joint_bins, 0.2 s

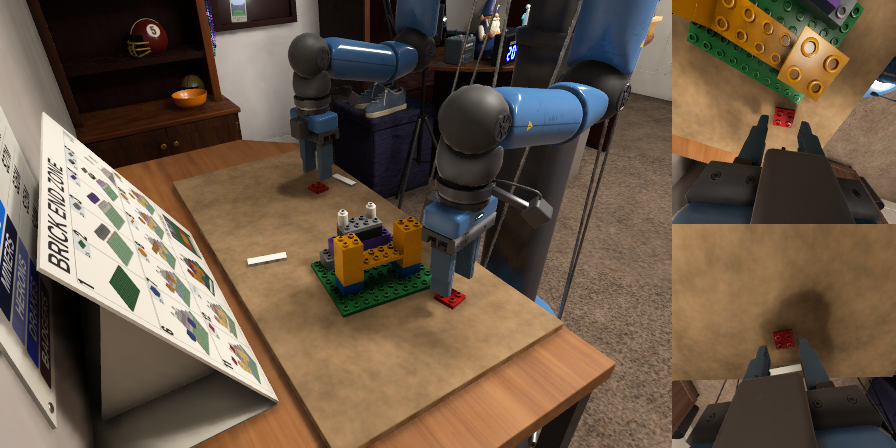R joints -15 -3 107 0 -104 6, 405 -129 60, 0 0 -100, 16 -99 0, 43. L joints 10 -3 106 0 -103 -87, 411 275 54, 0 0 -100, -98 -22 0, 43. Torso joints 740. Base. Camera 776 605 446, -41 -74 -54, -86 51 -4

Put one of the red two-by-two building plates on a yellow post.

128 128 128 128 128 128 118 129 128 119 128 138 127 118 128 128 128 128
